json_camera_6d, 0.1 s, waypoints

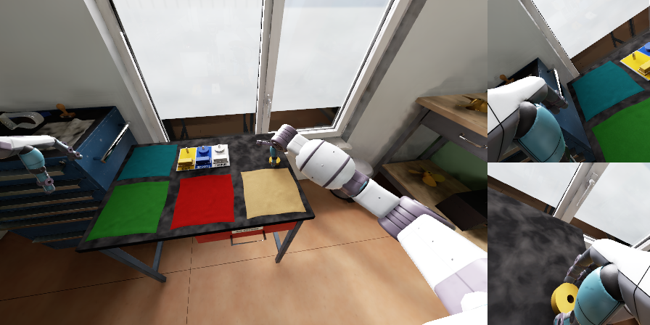R 164 -20 873, 0 71 71, 21 -69 69, 50, tips 21 21 153, 30 91 155, 5 91 155. L -593 26 532, 0 71 71, 17 70 -70, 119, tips 21 13 152, 30 -130 154, 6 -130 154. Base. Head -10 45. Camera 1426, 0 -71 -71
{"right": {"position": [0.164, -0.020, 0.873], "rotation": [-0.978, -0.147, 0.151, 0.211, -0.691, 0.692], "gripper": 0.050, "thumb": [0.021, 0.021, 0.153], "index": [0.030, 0.091, 0.155], "middle": [0.005, 0.091, 0.155]}, "left": {"position": [-0.593, 0.026, 0.532], "rotation": [0.985, -0.120, 0.123, 0.172, 0.697, -0.696], "gripper": 0.119, "thumb": [0.021, 0.013, 0.152], "index": [0.030, -0.130, 0.154], "middle": [0.006, -0.130, 0.154]}, "base": [0.000, 0.000, 0.000], "head": [-0.173, 0.787]}

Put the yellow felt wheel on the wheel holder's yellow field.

{"right": {"position": [0.164, -0.030, 0.863], "rotation": [-0.978, -0.147, 0.151, 0.211, -0.691, 0.691], "gripper": 0.036, "thumb": [0.023, 0.038, 0.151], "index": [0.029, 0.079, 0.153], "middle": [0.006, 0.085, 0.153]}, "left": {"position": [-0.593, 0.025, 0.532], "rotation": [0.985, -0.122, 0.122, 0.172, 0.697, -0.696], "gripper": 0.119, "thumb": [0.021, 0.013, 0.152], "index": [0.030, -0.130, 0.154], "middle": [0.006, -0.130, 0.154]}, "base": [0.000, 0.000, 0.000], "head": [-0.171, 0.785]}
